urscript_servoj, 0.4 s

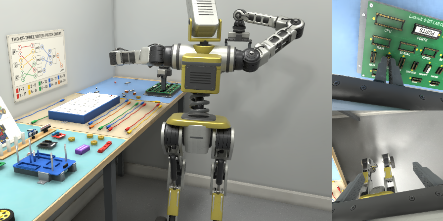R joints 133 49 -97 120 -53 99 -108, 309 -171 266, 0 -1 -100, 0 -100 1, 110. L joints 71 62 -75 121 -99 93 -42, 373 243 39, 1 0 -100, 99 -16 1, 7. Torso joints 329. Base. Camera -1616 -80 536, 94 14 -30, 16 -99 2
servoj([2.3206, 0.8531, -1.6936, 2.0903, -0.9260, 1.7210, -1.8880]) # right
rq_move(0) # right
servoj([1.2439, 1.0783, -1.3072, 2.1077, -1.7215, 1.6222, -0.7271]) # left
rq_move(238) # left
set_torso([0.329])
set_base([0.000, 0.000, 0.0000])

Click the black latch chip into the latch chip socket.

servoj([2.3176, 0.8462, -1.6951, 2.0800, -0.9271, 1.7227, -1.8919]) # right
servoj([1.2151, 1.0746, -1.3247, 2.0918, -1.7499, 1.5905, -0.7380]) # left
rq_move(254) # left
set_torso([0.327])
set_base([0.000, 0.000, 0.0001])
